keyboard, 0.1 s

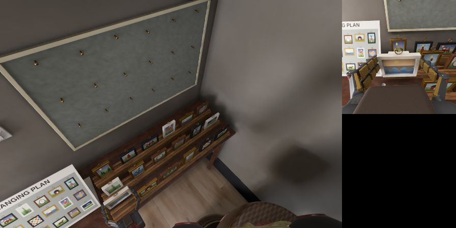R -237 867 201, -58 26 77, 79 -1 61, 119. Base. Camera 1037, 1 78 63, 100 -1 0

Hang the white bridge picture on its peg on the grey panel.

> a7 r20 w10 x11
